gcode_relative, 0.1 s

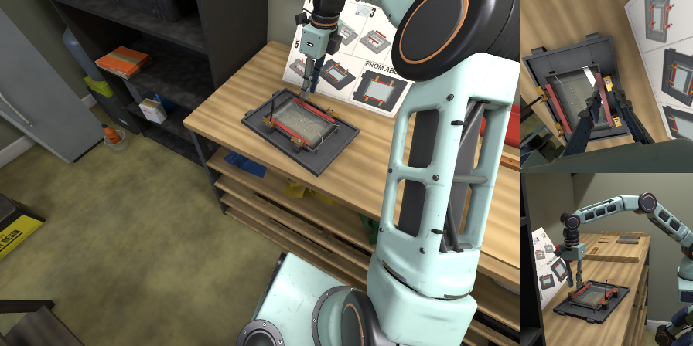R 552 326 970, 0 -1 -100, 98 -18 0, 27. Base. Head 30 58. Camera -20 170 1392, 46 27 -85, 51 -86 0

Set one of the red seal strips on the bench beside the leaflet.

G91 G1 X-6.6 Y-11.0 Z-0.9 A0.0 B-0.1 C-0.6 S27.1
